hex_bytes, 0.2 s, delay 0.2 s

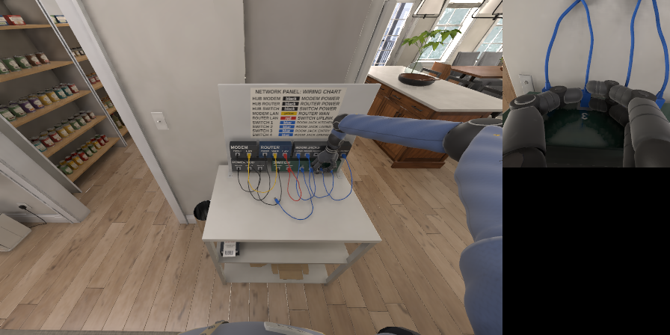R 444 741 777, 0 100 10, -100 1 -2, 7, tips 0 -17 158, 15 9 159, -15 15 160. Base. Head 0 42. Camera 820, 0 67 74, 100 0 0

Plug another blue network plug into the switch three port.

80C8027FB800800800F4780076C8418008AB83680088C834803800803800800
